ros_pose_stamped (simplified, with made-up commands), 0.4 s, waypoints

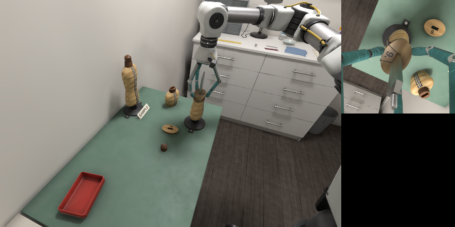R 420 -404 177, 0 0 -100, 100 -10 0, 53, tips 0 -35 199, 27 17 199, -28 17 199. Base. Camera 376 253 604, 18 -74 -65, -96 -28 5
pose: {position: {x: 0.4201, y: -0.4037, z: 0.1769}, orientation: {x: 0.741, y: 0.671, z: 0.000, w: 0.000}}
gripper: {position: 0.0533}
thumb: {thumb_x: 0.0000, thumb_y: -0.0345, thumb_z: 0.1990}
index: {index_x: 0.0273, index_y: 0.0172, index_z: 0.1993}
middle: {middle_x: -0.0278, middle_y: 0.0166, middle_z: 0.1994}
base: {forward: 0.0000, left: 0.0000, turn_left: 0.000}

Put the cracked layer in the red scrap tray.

pose: {position: {x: 0.4195, y: -0.4034, z: 0.2489}, orientation: {x: 0.741, y: 0.671, z: 0.000, w: 0.000}}
gripper: {position: 0.0383}
thumb: {thumb_x: 0.0000, thumb_y: -0.0226, thumb_z: 0.1968}
index: {index_x: 0.0173, index_y: 0.0071, index_z: 0.1963}
middle: {middle_x: -0.0153, middle_y: 0.0062, middle_z: 0.1958}
